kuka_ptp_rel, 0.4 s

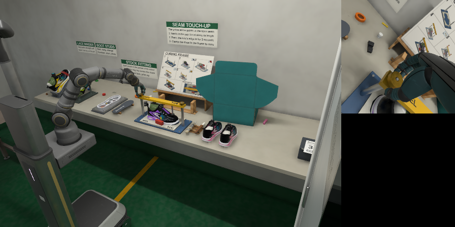R joints 52 27 34 87 0 37 -27, 558 -181 183, -1 -1 -100, 100 2 -1, 34, tips 13 19 105, 18 66 106, 4 65 105. Torso joints 501. Base. Camera -683 -1275 922, 72 49 -48, 53 -84 -7

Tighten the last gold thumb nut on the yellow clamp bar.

GRIP(27.6)
SET_thumb({thumb_x -0.8, thumb_y 4.5, thumb_z 0.0})
